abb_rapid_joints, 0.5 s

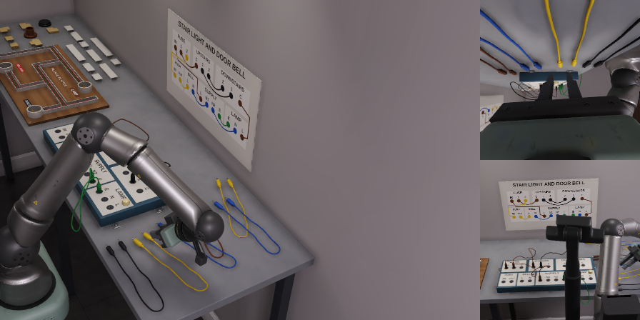R joints 2 31 -48 103 38 109 12, 382 -142 58, -21 76 -62, -96 -27 0, 26. Torso joints 343. Base. Camera -151 -1177 1168, 49 64 -59, 83 -55 9
MoveAbsJ [2.4,30.9,-48.1,102.8,38.2,109.1,12.2], vmax, fine, tool0;
g_MoveTo 25.6;
Set_torso [342.8];
Set_base [0.0,0.0,0.0];

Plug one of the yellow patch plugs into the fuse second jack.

MoveAbsJ [1.8,31.2,-47.3,105.1,38.9,108.5,12.0], vmax, fine, tool0;
Set_base [0.0,-0.1,0.0];
